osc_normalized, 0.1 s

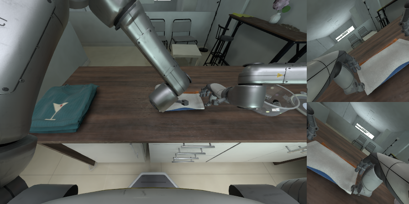R 518 -285 960, 22 4 -98, 97 5 22, 42, tips 14 21 134, 25 80 135, 7 80 136, -11 80 131. L 518 -57 955, 22 -3 -98, -98 1 -22, 42, tips 14 -22 134, 25 -80 136, 7 -80 135, -11 -80 131. Base. Head 0 49. Camera 133 -3 1379, 66 0 -75, 0 -100 0

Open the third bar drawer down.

[-0.007, 0.002, 0.024, 0.000, 0.000, 0.000, 0.18, 0.000, 0.000, 0.000, 0.000, 0.000, 0.000, 0.000, 0.000, 0.000, 0.000, 0.000, 0.000, -0.006, 0.000, 0.024, 0.000, 0.010, 0.001, 0.20, 0.000, 0.000, 0.000, 0.000, 0.000, 0.000, 0.000, 0.000, 0.000, 0.000, 0.000, 0.000, 0.000, 0.000, 0.000, 0.000, 0.000]
